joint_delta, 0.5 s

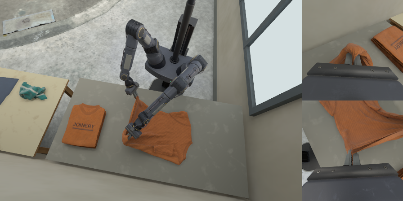R joints -19 33 -33 114 58 38 38, 466 -144 984, 25 52 -82, 97 -16 19, 3. L joints -20 77 -5 45 -36 11 22, 799 -69 989, 76 -29 -58, -36 -93 0, 4. Torso joints 590. Base. Camera 868 112 2069, -36 -12 -92, -41 91 4

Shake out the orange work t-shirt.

R497499500501499498502498 L502498502503500497498496 B512453500
